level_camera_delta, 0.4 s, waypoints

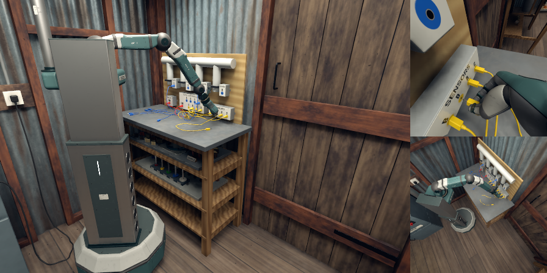R 66 415 1542, 7 71 70, 68 48 -55, 1, tips 17 35 125, 16 57 125, 7 45 63. Base. Camera 1325, 0 35 93, 100 -1 0

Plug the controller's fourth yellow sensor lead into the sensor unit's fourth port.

R506499506500500500499t499520493i503481492m500500500 B500500500
